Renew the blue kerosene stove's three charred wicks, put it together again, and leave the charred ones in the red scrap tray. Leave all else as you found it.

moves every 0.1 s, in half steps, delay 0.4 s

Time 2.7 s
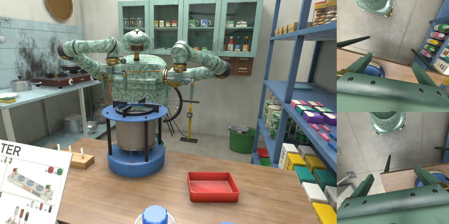C517 R432553524501600499597499477110e363507548 L514559500500600501597500476110e573527536

hold
R501496503 L501496503
R501488503e501488506 L501488503e501488503
R501478503e503474511 L501478503e499476506
R500470504e503466514 L500470504e499466509
R501464503e504460517 L500464504e499460509
R499456502497500501500e506454518 L499456502e498454511
R501450503e507450519 L500448500497500501500e496450510
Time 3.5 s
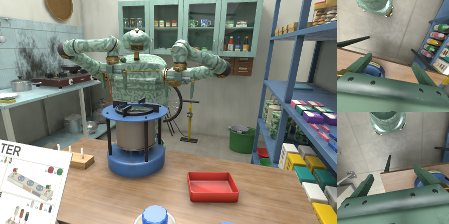C517 R432552524501600500597499477110e363506548 L514557500500600501597500477110e573526536

R501448503e507448519 L501446503e496448510
R499452502e507450519 L501452503e496448510
R500456500e507454516 L500458500e496452510
R500458500e506458513 L500458500e496454507
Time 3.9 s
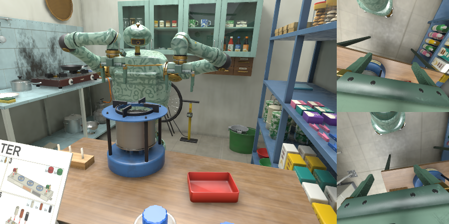C517 R432543524500600498597499477110e365497552 L514548501500600501597500477110e572517538

R500460500e506458513 L499456502e496454507
R499458502e506456513 L499456502500500500500e496454507
R499456502e506454513 L499456502e496452507
R500454500e508454514 L500456500e498450508
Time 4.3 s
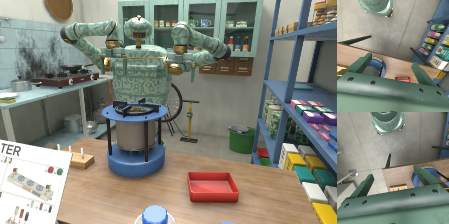C517 R432533524501600498597499477110e366485556 L514539501500600500597500476110e572505541

R500458500e507458511 L502458501e498454508
R499462502e505460510 L502462501e499458506
R499460502e505458510 L500460500e497456505
R500458500e507456511 L499456502e496454507
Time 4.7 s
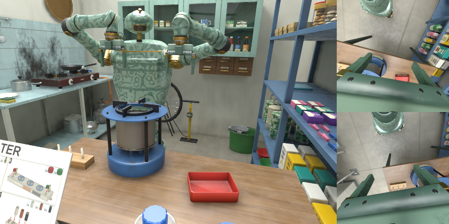C517 R432523524501600498597499477110e368476559 L514528501500600500597500476110e571495542

R500460500e506460509 L499458502e497456505
R500460500e505460508 L500460500e497456505
R500456500e506456509 L500458500e497454505
R499456502e506456509 L500458500500500500500e497454505
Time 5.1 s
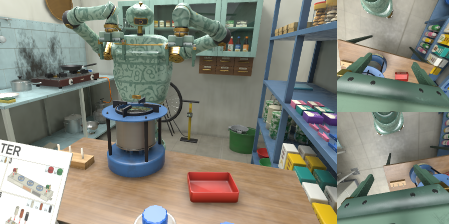C517 R432514524501600498597499477110e369466561 L514519501500600500597500477110e570485544

R499458502e506456509 L499458502e497454505
R500460500e506458509 L499458502e497454505
R500462500e506460506 L500460500e497458505
R500460500e506460506 L500460500e498458503
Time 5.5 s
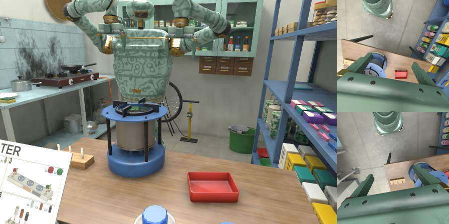C517 R432504524501600499597499477110e370457563 L514510500500600500597500476110e569475545

R500458500501500498500e506458506 L500460500e495456504
R499462502e504462505 L500462500e496458502
R499470502e503466502 L500470500500500500500e498462503
R498480499e502472501 L500480500e499470502
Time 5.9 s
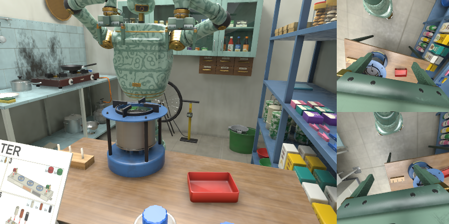C517 R432496524500600499597499477110e372448565 L514501500500600500597500476110e569465546

R500490500 L500490500e498484499
Le500496500
L500498500500500500500
L499496502
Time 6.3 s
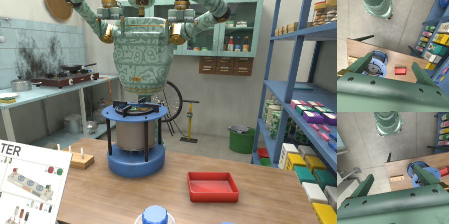C517 R432488524501600499597499477110e372439566 L514494500500600500597500476110e568456547

hold
hold
R475500510502502501460 L480498514500500500487
R448502520502502501460 L458500526
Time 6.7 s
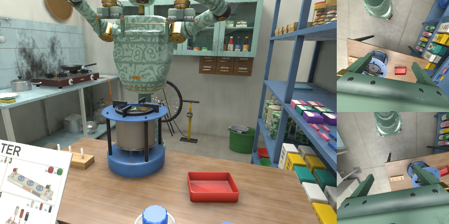C517 R432488524501600499597499477110e372437566 L514493500500600501597500476110e568454547

R424504528500504500460 L438502537500502500500
R411506534500504500464 L426504544
R407512537500504500500 L423508549499502502500
R406516539502506501500 L420512550499504502500
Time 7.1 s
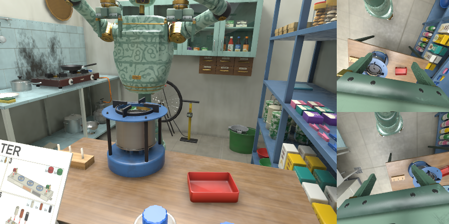C517 R430488525501600500597499476098e370437567 L512493501500600501597500476108e567453546

R404520537502506501500 L420516550
R404524537502506501500 L419518549500504500500
R404530537502506501500 L419522549499504502500
R407534537502506501500 L420526550501504503500
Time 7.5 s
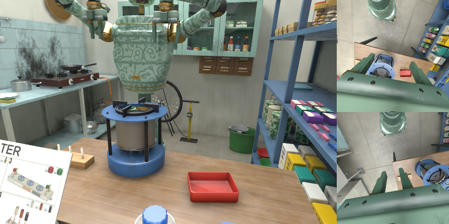C517 R409491532501600499596499473034e354439576 L495495511500600500597500475097e562450543

R411540534502508501500 L424530547
R414546534502508501500 L423534545499504502500
R416552533502508501500 L425542546
R420560531501508503500 L428546545499504502500
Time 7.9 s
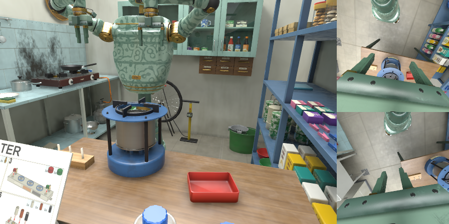C517 R388497540501600499595499468034e338444590 L477500522500600499596499472097e550446537

R428570529501508503500 L434554539501506503500
R438576525502510501500 L439562535500506504500
R450584521502510501500 L450572528498504503500e439544477
R462588516501510503500 L460578523499504502500
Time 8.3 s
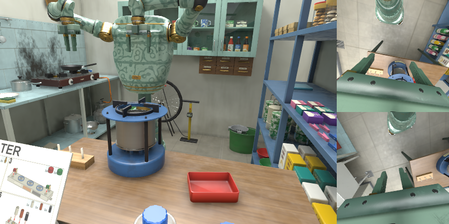C517 R371506546501600500593499463034e328453604 L462507531501600498595499470097e535445532

R477582511499508502500 L474574515499506502500
R491568506499506502500 L489562507
R498538503 L498536503499502502500
R500510500
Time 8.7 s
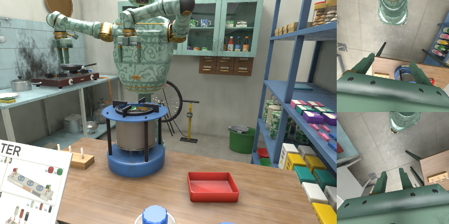C517 R356526551500600501590500456034e322464614 L448523539500600498594500466097e520451526

hold
R501498503
hold
L500500500 B501501500
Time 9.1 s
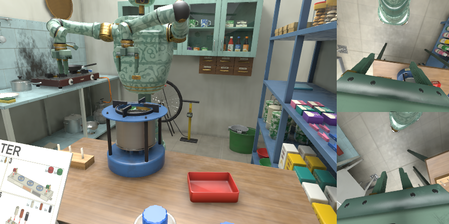C517 R353538552499600500588501453034e321470615 L445534541499600497593500464097e514459524

B503502501
B506503501
B508505501
B510506501
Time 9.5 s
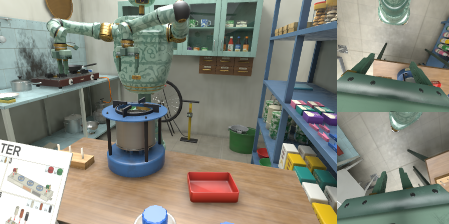C517 R353538552499600500588501453034e321470616 L445534541499600497593500464097e514459524

B512507502
B514509502
B516510502
B518511503
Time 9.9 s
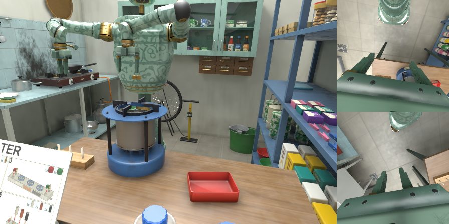C517 R354538549499600500588501453034e322470613 L447534537499600497593500464097e515459521

B520512503
B521513503
B523514503
B524515503
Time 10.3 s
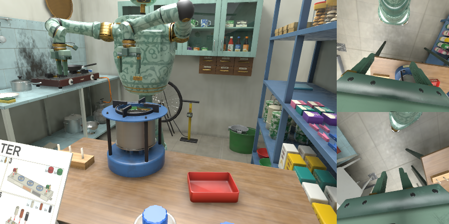C517 R357538542499600500588501453034e324470605 L449534531499600497593500464097e518459515

B526516504
B527516504
B528517504
B529518504
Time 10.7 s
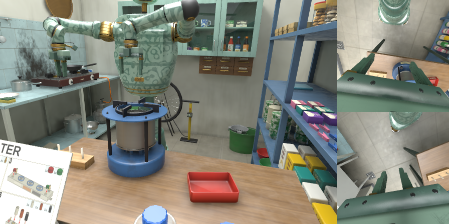C517 R362538529499600500589501454034e328470593 L454534519499600497594500465097e522459505

B530518504
B530518505
B530519505
B530519504
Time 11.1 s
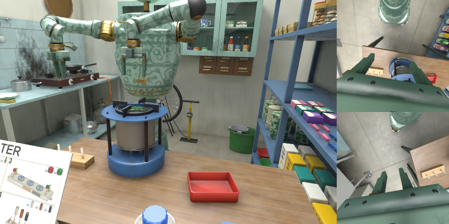C517 R366538516499600500589501455034e333470579 L459534507499600497594500466097e528459492

B531519504
B531519505
B531519505
B530518504
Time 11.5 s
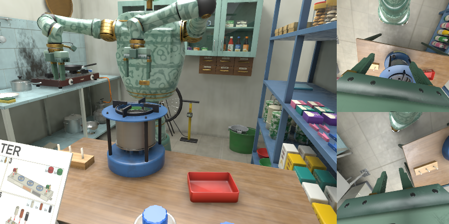C517 R374538498499600500590501457034e338470562 L466534490499600497595500468097e535459479

B529517504
B528517504
B527517504
B527517504
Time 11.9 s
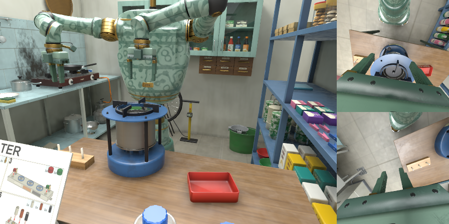C517 R380538482499600500591501458034e344470545 L473534475499600497595500469097e542459464

B526516504
B524514503
B522513503
B520513503
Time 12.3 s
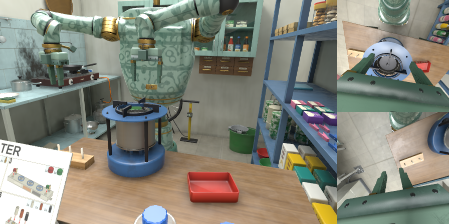C517 R387538467499600500591501459034e349470530 L479534462499600497596500470097e548459451

B519512503
B517510502
B515509502
B513508502
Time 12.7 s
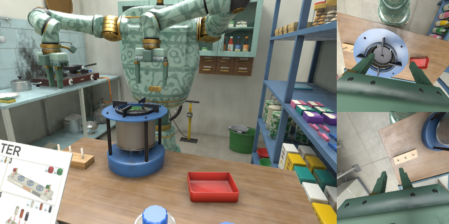C517 R391538456499600500592501460034e354470517 L484534452499600497596500471097e554459440

B511507502
B509505501
B507504501
B504503501
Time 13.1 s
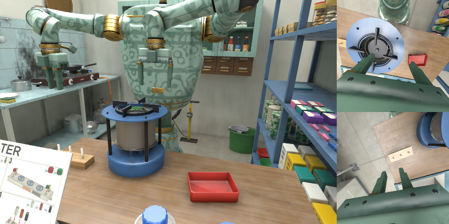C517 R396538446499600500592501461034e358470507 L489534442499600497596500472097e558459433

hold
hold
hold
hold
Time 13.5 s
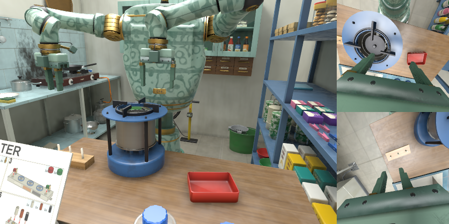C517 R398538442499600500592501461034e360470502 L491534438499600497596500472097e561459428

hold
L499520497
L494542494
L491556488500502500500
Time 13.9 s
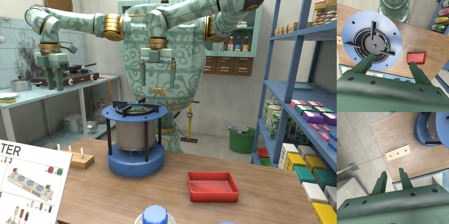C517 R398538442499600500592501461034e360470502 L491534439499600497596500473097e561459428

L492562486
L495560490498502499500
L498550496
L500540500
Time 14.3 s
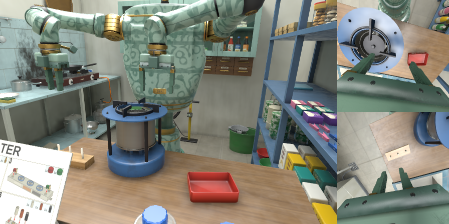C517 R398538442499600500592501461034e360470502 L490540437499600497596500472097e560462427

L500532500
L500526500
L500520500
L502510501
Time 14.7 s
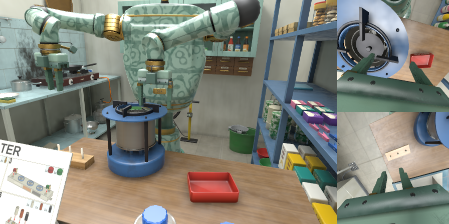C517 R398538442499600500592501461034e360470502 L489553435500600496596499471097e557471426

hold
hold
L500500500
L500500500500498500482
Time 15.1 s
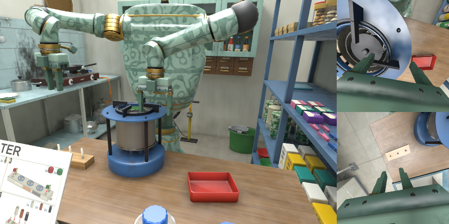C517 R398538442499600500592501461034e360470502 L489558435500600496596499471097e556476426

hold
L501498503500500500500
L501498503
hold
L500498500500500500504
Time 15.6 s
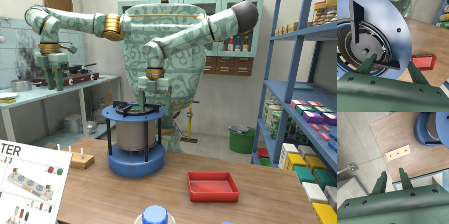C517 R398538442499600500592501461034e360470502 L489558435500600496596499472085e556476426

L500496500
L500484500
R504500500 L503466499
R528504501 L507448500
R556510501 L520442498
R580514500 L548458490501494503500
R594518499 L576480483501490503500e589494512
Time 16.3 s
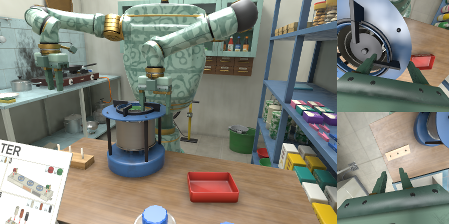C517 R398538442499600500592501461034e360470502 L489557435501600496596498472085e556475426

R603520500 L594494480502490504500
R608520500 L601500480501490503500
R608520500499500497500 L603502481501490503500
R608520500 L603504481501490503500
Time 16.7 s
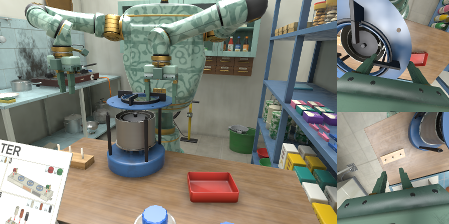C517 R411540442499600500592501461034e363469494 L497547433501600496597498474085e563467427

R609522499 L602504478500488500500
R609522499498500499500 L602506478500488500500
R606520499 L600516479501490503500
R600520501 L599530481501490503500
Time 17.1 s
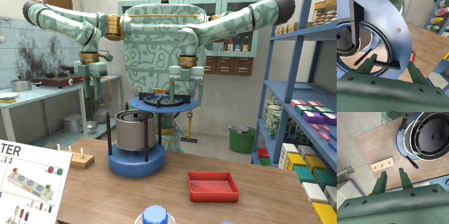C517 R435545442499600501592501461034e372470476 L519548429500600496598499481085e585469432

R586518501498500496500 L593542482499490502500
R567512499 L586550482499490502500
R536506499 L583554483501490503500
L583556483501492503500
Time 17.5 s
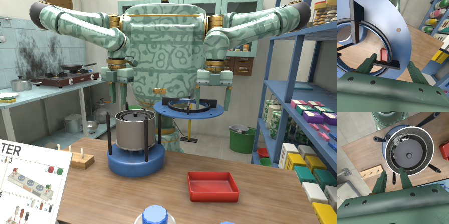C517 R458550441499600500592501461034e389474458 L542551424501600497599499489085e606472444

L583554483499492502500
R499500502500500500500 L585554484499490502500
L585554484499490502500
L583554483499492502500
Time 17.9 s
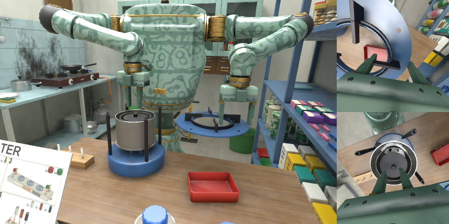C517 R470552441501600500592499461034e401477451 L561563420501600497600499496085e617479456

L583554483500492504500
L583554483500490504500
L583554483499490502500
L580554484499492502500e494514494
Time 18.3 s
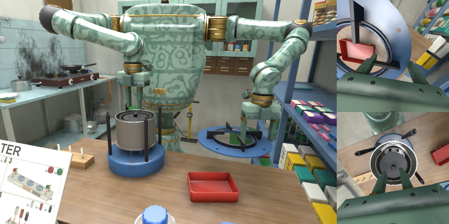C517 R470553441501600500592499461034e401477451 L578575417502600497600498502084e622484463

L573558484499492502500e488520485
L561562486498494503500e484530483
L537562492498496503500e481536481
L514552497499498502500e479532480
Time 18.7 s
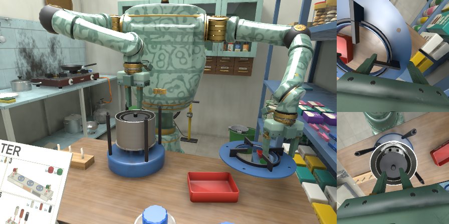C517 R470552441501600500592499461034e401477451 L599590412501600498600499509084e623488465

R499498502 L500530500
hold
hold
hold
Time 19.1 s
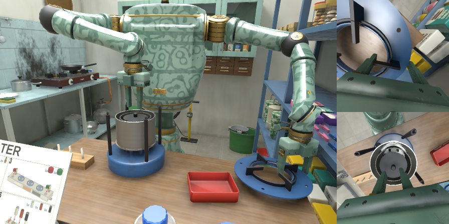C517 R470552441501600500592499461034e401477451 L611604410502600497599499513084e619494461

hold
R502516501 L496508500500500504500
R503532502 L495518497
R502534501 L495520497500500504500
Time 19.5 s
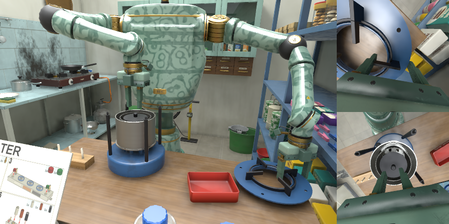C517 R470552441501600500592499461034e401477451 L611607410502600497599499513084e617497459

R500528500 L497516498
R499522502 L497510501
R501516503 L497508501
R501510503
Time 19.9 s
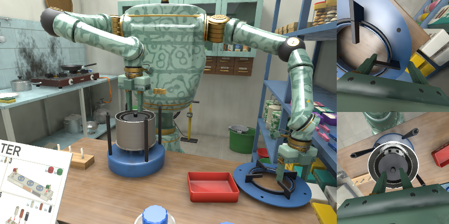C517 R471557441501600500592499461034e402480450 L611610409501600497599499513084e616499458

L497502501
hold
hold
hold
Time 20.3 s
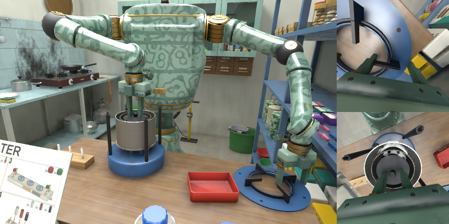C517 R471562441501600500592499461034e403483450 L611613409501600497599499513084e614502457

L500500500500500500500
hold
hold
hold
L500500500500500500500
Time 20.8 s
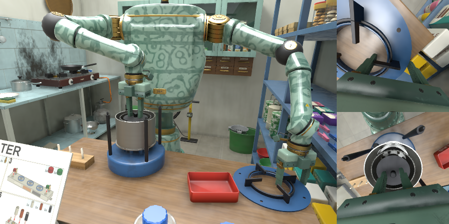C517 R471562441501600500592499461034e403483450 L611613409501600497599499513084e614502457

hold
hold
hold
R500498500500500500473 L500500500500500500510
L500500500500500500509
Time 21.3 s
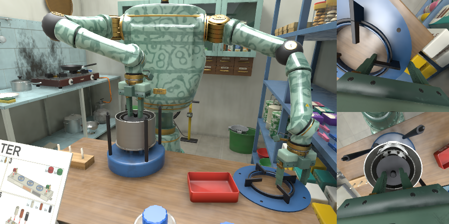C517 R471562441501600500592499461034e403483450 L611613409502600498599499513084e613502457

hold
hold
hold
R500500500
